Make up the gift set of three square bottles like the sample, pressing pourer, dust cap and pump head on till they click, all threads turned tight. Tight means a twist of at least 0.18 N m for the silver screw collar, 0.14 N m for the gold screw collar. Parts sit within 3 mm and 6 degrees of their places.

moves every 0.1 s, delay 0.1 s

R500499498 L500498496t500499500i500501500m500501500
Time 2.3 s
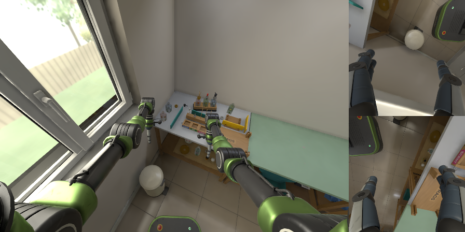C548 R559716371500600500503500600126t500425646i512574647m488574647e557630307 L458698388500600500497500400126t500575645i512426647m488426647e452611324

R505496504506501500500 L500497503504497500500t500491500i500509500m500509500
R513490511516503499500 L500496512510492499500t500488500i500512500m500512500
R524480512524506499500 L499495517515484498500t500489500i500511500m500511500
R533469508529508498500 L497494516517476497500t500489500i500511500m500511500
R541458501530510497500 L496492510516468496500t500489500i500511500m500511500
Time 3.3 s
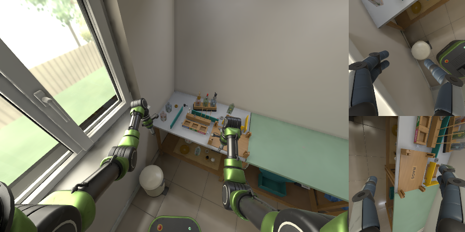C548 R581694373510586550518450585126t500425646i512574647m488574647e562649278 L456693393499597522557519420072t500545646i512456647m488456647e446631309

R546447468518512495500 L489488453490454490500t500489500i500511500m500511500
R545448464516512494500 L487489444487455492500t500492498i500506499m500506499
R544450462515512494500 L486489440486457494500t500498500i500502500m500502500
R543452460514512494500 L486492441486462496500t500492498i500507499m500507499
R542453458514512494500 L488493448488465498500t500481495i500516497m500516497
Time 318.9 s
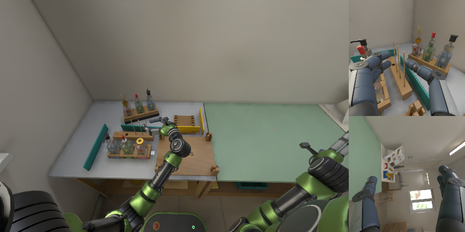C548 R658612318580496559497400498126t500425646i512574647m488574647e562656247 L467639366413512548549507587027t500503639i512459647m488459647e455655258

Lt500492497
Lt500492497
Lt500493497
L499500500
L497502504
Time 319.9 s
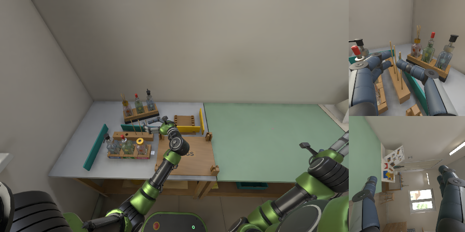C548 R658612318580496559497400498126t500425646i512574647m488574647e562656247 L466640369413510548549507587013t500488633i512459647m488459647e456655260

L492501504
hold
hold
hold
hold
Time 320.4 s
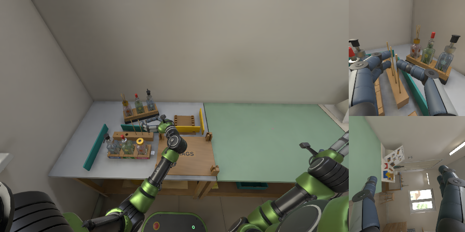C548 R658612318580496559497400498126t500425646i512574647m488574647e562656247 L463641371413510548549507587012t500488633i512459647m488459647e456655260

Li500507500m500507500
Li500504501m500503501
Li500504501m500503501
Li500504501m500503501
Li500505501m500504501
Li500505501m500505501
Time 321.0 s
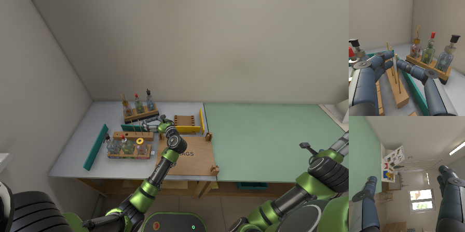C548 R658612318580496559497400498126t500425646i512574647m488574647e562656247 L463641371413510548549507587007t500488633i512465648m488464648e455655260

Li500505500m500505500
Li500506500m500506500
Li500506500m500506500
Li500506500m500505500
Li500506500m500505500
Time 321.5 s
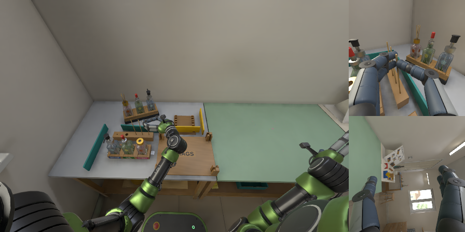C548 R658612318580496559497400498126t500425646i512574647m488574647e562656247 L463641371413510548549507587000t500488633i512473648m488472648e455655260

Li500506499m500506500
Li500506499m500506500
Li500507499m500506500
Lt500499500i500504499m500504499
hold
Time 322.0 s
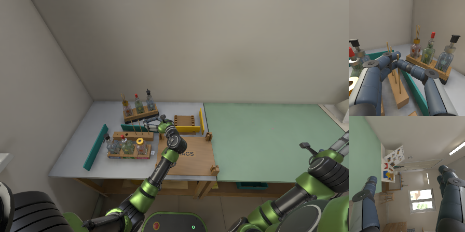C548 R658612318580496559497400498126t500425646i512574647m488574647e562656247 L463641371413510548549507587000t500489633i512479648m488478649e455655260

L499498499t500498499
L497489500499500499500t500497499
L495479501498500499500
L495471501t500497498
L497466499499499499500
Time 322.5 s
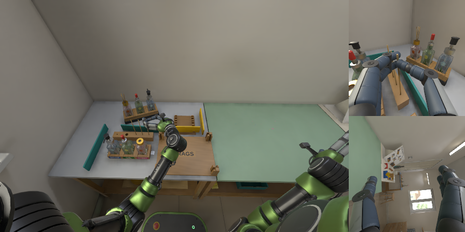C548 R658612318580496559497400498126t500425646i512574647m488574647e562656247 L463637372413512548549508587000t500488633i512478648m488477648e456655261

L502464496500496499500
L507463492500491500500
L515468486500483500500
L522474480500476500500
L525482478500474500500
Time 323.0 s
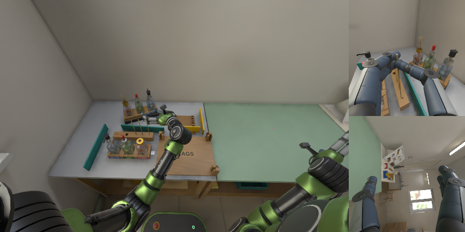C548 R658612318580496559497400498126t500425646i512574647m488574647e563656247 L465624369409512539540508591000t500487632i512478648m488477648e461653267

L522488480500477500500
L514493486500485500500
hold
R498498498
hold
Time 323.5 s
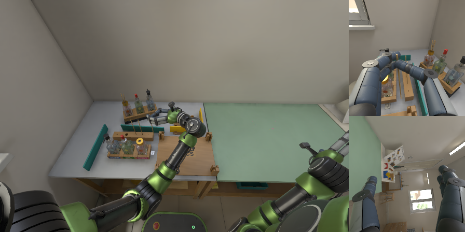C548 R658612317580496559497400498126t500425646i512574647m488574647e562656247 L471620363402512516517508598000t500487632i512478648m488477648e471647276

hold
hold
L496484496
L490467491
L480453481
L470450472
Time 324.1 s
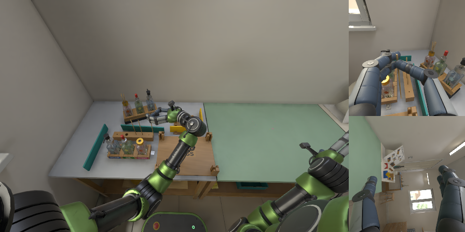C548 R658612317580496559497400498126t500425646i512574647m488574647e562656247 L471617362402512516517508598000t500487632i512478648m488477648e472647277

L464458465501499500500
L462470464
L468487469
L476500477
L485506486
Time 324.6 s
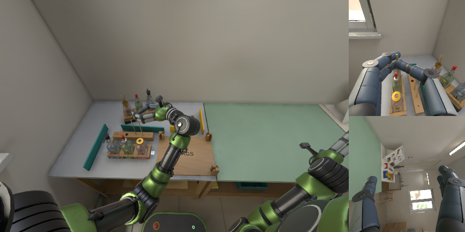C548 R658612317580496559497400498126t500425646i512574647m488574647e562656247 L459602351402513516517507598000t500487632i512478648m488477648e468649273

hold
hold
hold
hold
R499499499 L500507498500500499500
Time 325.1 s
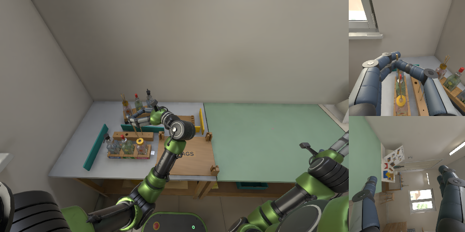C548 R658612317580496559497400498126t500425646i512574647m488574647e562656247 L455604348402512515516507598000t500487632i512478648m488477648e465651270

L500513498
L500520500499500499500
L499523503498500499500
L497525506495500499500
L497525509493500498500
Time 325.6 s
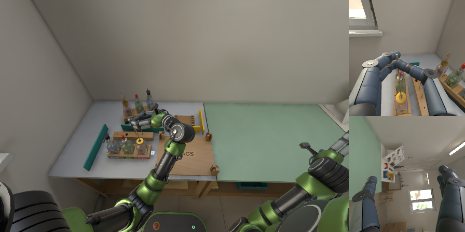C548 R658612317580496559497400498126t500425646i512574647m488574647e562656247 L456610348402513515516509598000t500487632i512478648m488477648e464652268

L497526509493500499500
L498527506495500499500
L499529502497500500500
L500529499499501501500
L500527497
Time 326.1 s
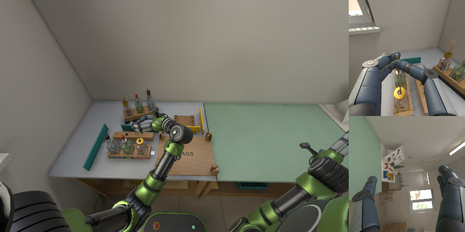C548 R658612317580496559497400498126t500425646i512574647m488574647e562656247 L455619351402515514516515597000t500487632i512478648m488477648e462653267

L500525497501500501500
L500523497501500501500
L500522497
L500520497
L499518497
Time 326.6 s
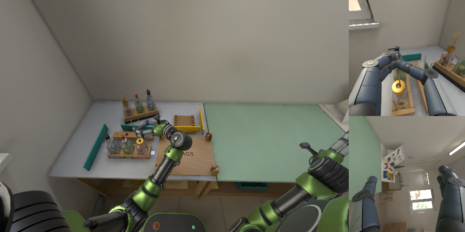C548 R658612317580496559497400498126t500425646i512574647m488574647e562656247 L455630350402513514516515597000t500487632i512478648m488477648e459654262

L499517497501500500500
L499516497
L499515498501500500500
L499513498
hold
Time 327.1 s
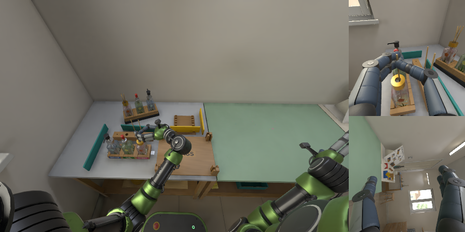C548 R658612317580496559497400498126t500425646i512574647m488574647e562656247 L456637349402513515516514598000t500487632i512478648m488477648e457655260

hold
hold
hold
Lt500502501i500497500m500497500
Lt500503502i500496501m500495501
L499500499t500504503i500495501m500495501
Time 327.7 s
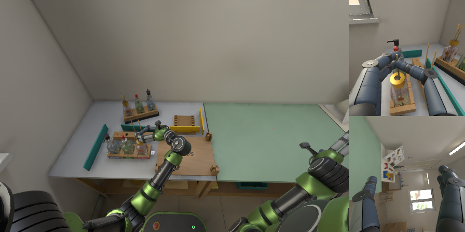C548 R658612317580496559497400498126t500425646i512574647m488574647e562656247 L455638349402513515516514598000t500487632i512478648m488477648e456655259

L499500499t500504503i500495501m500495501
Lt500501500i500498500m500498500
Lt500498498i500498499m500498499
Li500498499m500498499
Lt500498499
Li500498499m500498499
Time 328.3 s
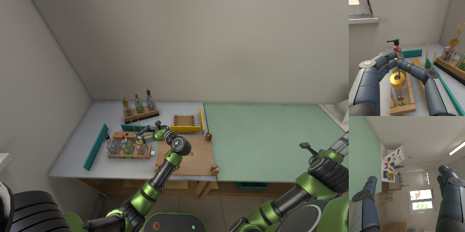C548 R658612317580496559497400498126t500425646i512574647m488574647e562656247 L455638349402513515516514598001t500489633i512471648m488470649e456655259

Li500498499m500498499
hold
Li500497499m500498499
Li500497500m500497500
Li500497500m500497500
L499498499i500494500m500494500
L501491498
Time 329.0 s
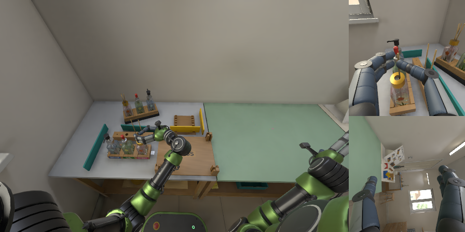C548 R658612317580496559497400498126t500425646i512574647m488574647e562656247 L455638349402513515516514598005t500488633i512467647m488466647e456655259

L503482497i500494499m500495499
L504474497i500495499m500496499
L502469498
L500466499
L499466503501501500500
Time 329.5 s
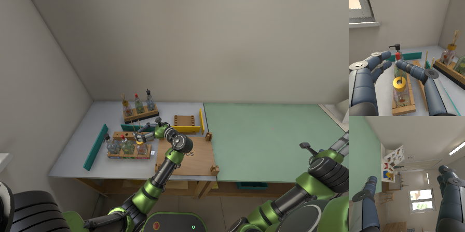C548 R658612317580496559497400498126t500425646i512574647m488574647e562656247 L457631349402513515517514598012t500488633i512459646m488459646e458654261

L500472512502504500500
L501482525503507500500
L502498538504511499500
L502514546505513499500
L501530541505512499500
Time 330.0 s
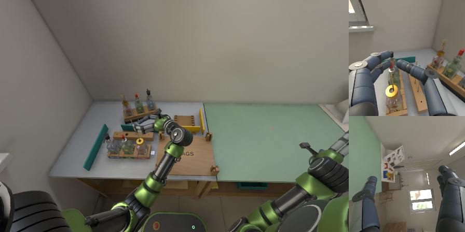C548 R658612317580496559497400498126t500425646i512574647m488574647e562656247 L457623355403513521522512597013t500488633i512459646m488459646e461653265

L501540530504509499500
L500542517
L500536507
L499524502
L499513500
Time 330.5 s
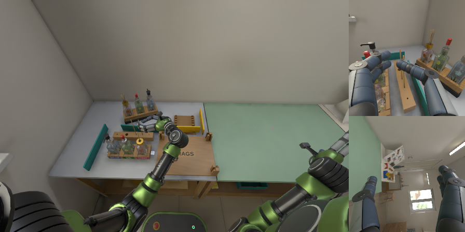C548 R658612317580496559497400498126t500425646i512574647m488574647e562656247 L458636367406512532533507594013t500488633i512459646m488459646e458654265

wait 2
L499500499
hold
L498500500
L495500503501501501500
L492501508501501502500
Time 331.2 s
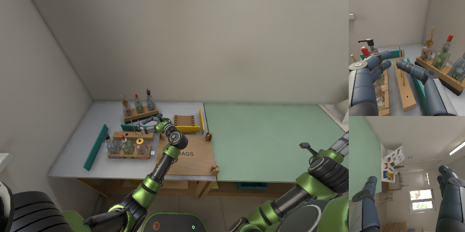C548 R658612317580496559497400498126t500425646i512574647m488574647e562656247 L458639367406513532533507594013t500488633i512459646m488459646e458654264

L490502510
L489502511501500502500
L489501509
L489501507
L492500503
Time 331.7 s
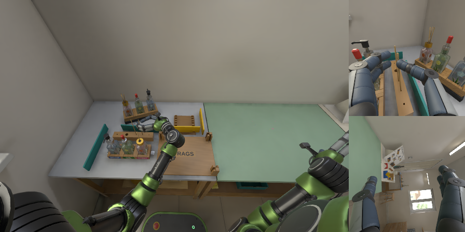C548 R658612317580496559497400498126t500425646i512574647m488574647e562656247 L454640371406510533533507594013t500488633i512459646m488459646e457654265

L494500501
hold
hold
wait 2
Li500506500m500506500
Li500503502m500503502
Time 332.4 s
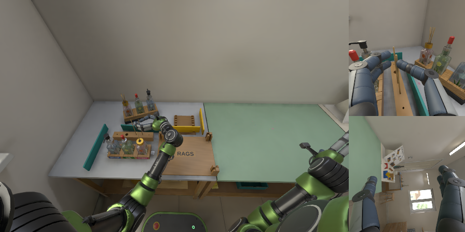C548 R658612317580496559497400498126t500425646i512574647m488574647e562656247 L453640372406510533533507594013t500488633i512459646m488459646e457654265

Li500503501m500503501
Li500503501m500503501
Li500504501m500505501
Li500504501m500505501
Li500505501m500505501
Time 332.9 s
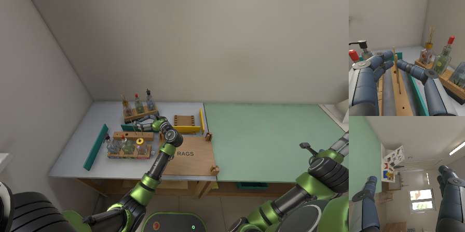C548 R658612317580496559497400498126t500425646i512574647m488574647e562656247 L453640372406510533533507594007t500488633i512464648m488464648e457654265

Li500506500m500506500
Li500506500m500506500
Li500506500m500506500
Li500506500m500506500
Li500506500m500506500
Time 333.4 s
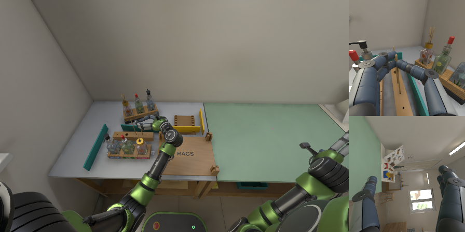C548 R658612317580496559497400498126t500425646i512574647m488574647e562656247 L453640372406510533533507594000t500488633i512472648m488473649e457654265

Li500506499m500506499
Li500506499m500507498
Li500504500m500505499
Li500503500m500505499
L499498499t500499500
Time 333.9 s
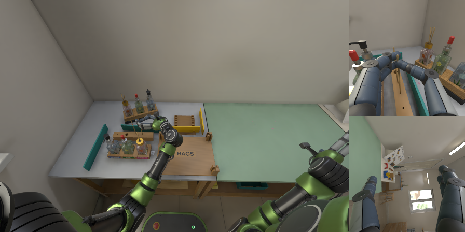C548 R658612317580496559497400498126t500425646i512574647m488574647e562656247 L453640372406510533533507594000t500489633i512478648m488478648e457654265

L497489500499500499500
L495478500t500498499
L495469500t500497499
L497463500499500499500
L499455499
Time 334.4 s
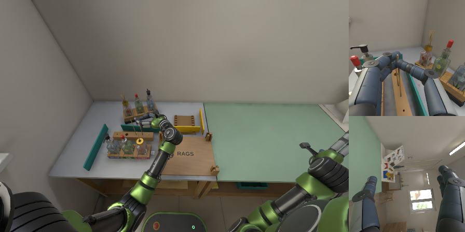C548 R658612317580496559497400498126t500425646i512574647m488574647e562656247 L452637372406510533533507594000t500489633i512479649m488478648e457654266

L499446498
L500436496500499500500
L500430493500498500500
L500426488501497500500
L500425483501495500500
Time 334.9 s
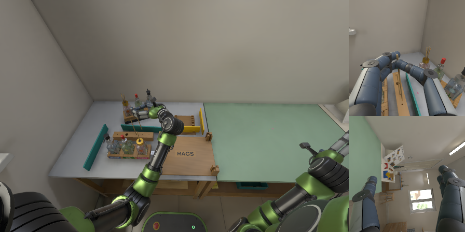C548 R658612317580496559497400498126t500425646i512574647m488574647e562656247 L452615372406511532533508594000t500487633i512478649m488478648e461651273

L500428475500493500500
L501434467500490500500
L501449457500487500500
L502466449500484500500
L502490443500482500500
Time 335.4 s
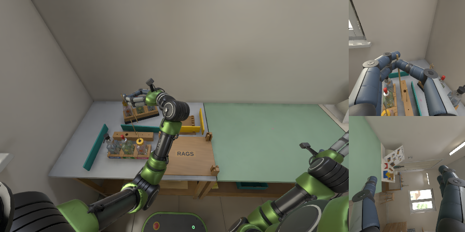C548 R658612317580496559497400498126t500425646i512574647m488574647e562656247 L452588362403511523524508597000t500487633i512478649m488478648e470644284

L502511440500481500500
L501532442500481500500
L501547447500483500500
L500556458500486500500
L500557468500489500500
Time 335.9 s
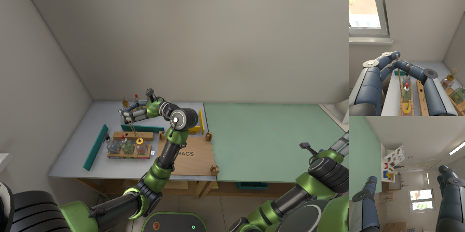C548 R658612317580496559497400498126t500425646i512574647m488574647e562656247 L453592340401512500501508600000t500487633i512478649m488478648e471647277

L500550480
L500540488
L499525494500498500500
hold
L499505498
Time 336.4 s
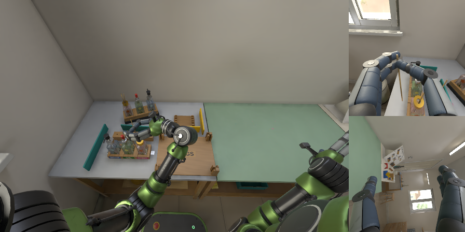C548 R658612317580496559497400498126t500425646i512574647m488574647e562656247 L454610332401511491491508599000t500487633i512478649m488478648e464652266

hold
hold
hold
L499488502500499500500
L499477507500497500500
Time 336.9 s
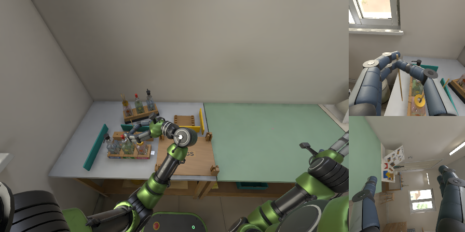C548 R658612317580496559497400498126t500425646i512574647m488574647e562656247 L454611331401511490491508599000t500487633i512478649m488478648e463652266

L501471517500493500500
L502473527499489501500
L504483536499485502500
L504492541498484502500
L503500538499485502500
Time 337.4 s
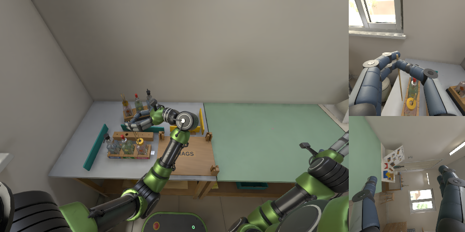C548 R658613317580496559497400498126t500425646i512574647m488574647e562656247 L455603340403510478479509597000t500487633i512478649m488478648e470647277

L502503530499488501500
L501503519
L500501509500496500500
hold
hold
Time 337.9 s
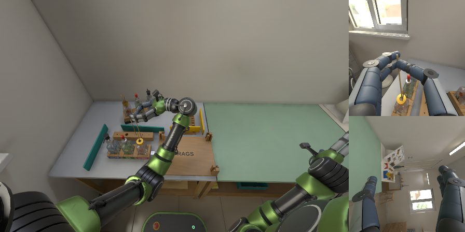C548 R658612317580496559497400498126t500425646i512574647m488574647e562656247 L456603349407508465466510593000t500487633i512478649m488478648e474641289

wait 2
L494503495
L491507492
L491514491
L493519493
L496524495501500500500
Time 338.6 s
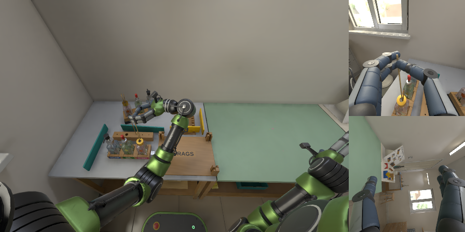C548 R658612317580496559497400498126t500425646i512574647m488574647e562656247 L454605348407508465465509593000t500487633i512478649m488478648e472642288

L498527495503500500500
L500529495504500500500
L501530495504500500500
L501530497503500501500
L501530498502500502500
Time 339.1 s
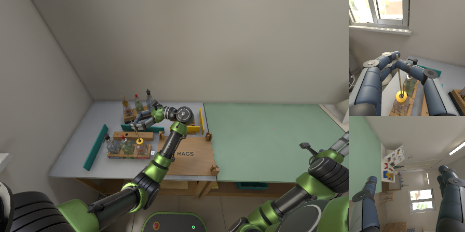C548 R658612317580496559497400498126t500425646i512574647m488574647e562656247 L454615346407509465465506594000t500487633i512478649m488478648e469645283

L501528500
L501527500500500502500
L501524501
L501523501499500502500
L500521501
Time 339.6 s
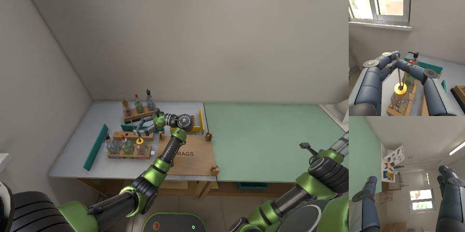C548 R658612317580496559497400498126t500425646i512574647m488574647e562656247 L455626346407507465465504594000t500487633i512478649m488478648e468647280

L499520501498500501500
L499518501498500500500
L499516501497500500500
L499515501
L498513500
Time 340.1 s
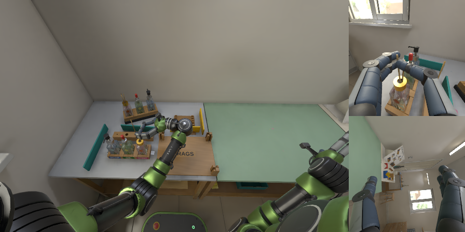C548 R658612317580496559497400498126t500425646i512574647m488574647e562656247 L455634347407504465465506594000t500487633i512478649m488478648e467647279

L498509500
hold
hold
hold
Lt500501500i500497500m500497500
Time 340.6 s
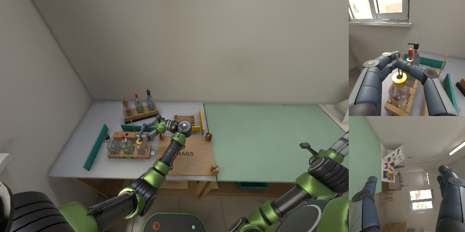C548 R658612317580496559497400498126t500425646i512574647m488574647e562656247 L455638348406504465465507593000t500487633i512478649m488478648e467648279

Lt500501500i500495501m500496501
L499500499t500500501i500495501m500495501
Lt500499500i500495501m500495501
Lt500499500i500497500m500497500
hold
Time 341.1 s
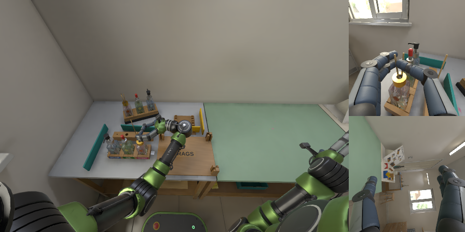C548 R658612317580496559497400498126t500425646i512574647m488574647e562656247 L455638347406504465465507593000t500488634i512472650m488473650e467648279

Li500498499m500498499
hold
Li500498499
Li500498499m500498499
hold
Li500498499m500498499
Li500498499m500498499
Lm500498499
L499498499i500495499m500495499
L502491499m500494500
L504483500i500494500m500494500
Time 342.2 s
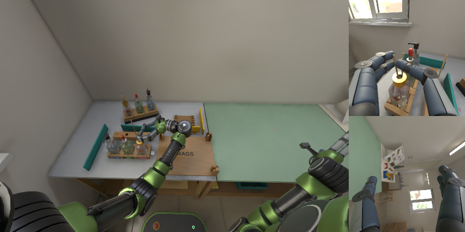C548 R658612317580496559497400498126t500425646i512574647m488574647e562656247 L455638347406504465465507593004t500487633i512466647m488467647e467648279

L504476500i500495500m500494500
L502472500
L500470499
L499469500500501500500
L496471506500504499500
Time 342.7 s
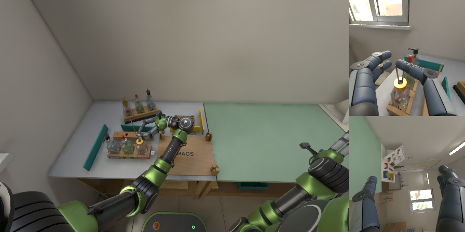C548 R658612317580496559497400498126t500425646i512574647m488574647e562656247 L456630348406504465465507593011t500487633i512459647m488459647e468646281

L493477515500507499500
L487488529500514497500
L482500541501519496500
L480512547501522495500
L480522546501522495500
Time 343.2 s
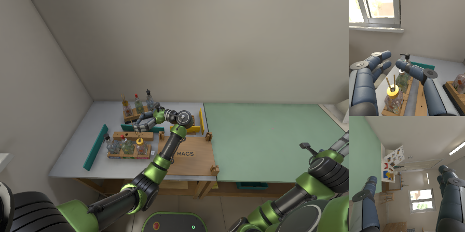C548 R658612317580496559497400498126t500425646i512574647m488574647e562656247 L453622355403507476477508597011t500487633i512459647m488459647e468646282

L484532536501518496500
L489539524501512497500
L494539513500507498500
L497533505
L498522502500502499500
